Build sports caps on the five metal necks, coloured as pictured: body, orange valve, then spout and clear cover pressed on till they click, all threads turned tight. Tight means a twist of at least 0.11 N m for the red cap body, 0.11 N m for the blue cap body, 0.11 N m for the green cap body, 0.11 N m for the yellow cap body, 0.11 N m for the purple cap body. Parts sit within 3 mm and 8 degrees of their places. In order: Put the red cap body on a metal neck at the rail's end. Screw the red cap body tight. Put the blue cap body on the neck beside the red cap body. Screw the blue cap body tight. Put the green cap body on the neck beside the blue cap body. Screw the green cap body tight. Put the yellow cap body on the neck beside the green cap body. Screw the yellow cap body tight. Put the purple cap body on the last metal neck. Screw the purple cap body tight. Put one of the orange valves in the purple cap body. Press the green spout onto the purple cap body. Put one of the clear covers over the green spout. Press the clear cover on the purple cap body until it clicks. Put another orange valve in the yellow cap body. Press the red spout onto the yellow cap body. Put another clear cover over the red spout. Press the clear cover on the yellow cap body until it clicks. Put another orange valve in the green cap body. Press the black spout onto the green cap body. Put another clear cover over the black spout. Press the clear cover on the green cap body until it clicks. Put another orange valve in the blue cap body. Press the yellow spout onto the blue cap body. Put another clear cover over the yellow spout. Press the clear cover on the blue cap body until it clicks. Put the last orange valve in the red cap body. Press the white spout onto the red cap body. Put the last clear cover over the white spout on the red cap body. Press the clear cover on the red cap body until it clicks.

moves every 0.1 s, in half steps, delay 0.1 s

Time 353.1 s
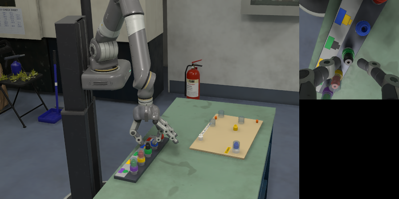C521 R491699640502600501600498501033t500471676i530620661m500527678r470620661e472547688

R548480543500496500500t500495500m500504500
R573492565500496500500m500504500
R591500583500494500500r500501499
R598500590499492498500
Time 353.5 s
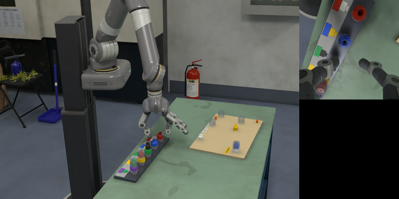C521 R504696651502600501600498504041t500467676i530624657m500531678r470624658e476543696

R600500593501492497500
R600500593502492499500
R602500592502492499500
R600500593501492497500
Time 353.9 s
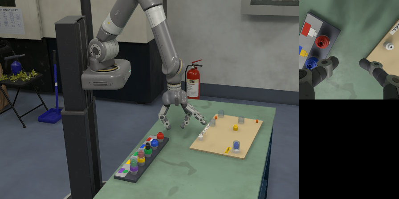C521 R526696671503600501599497510042t500466676i530625657m500531678r470624657e485543707

R600500593501492497500
R600500593501492497500
R601500591499492498500e545518557
R601500591499492498500e543522558
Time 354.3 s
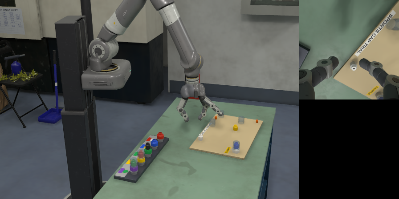C521 R548696692504600501599496516042t500466676i530625657m500531678r470624657e495545718

R595502589501494497500e540524550
R587506580501494497500
R565514559501494497500
R542520538
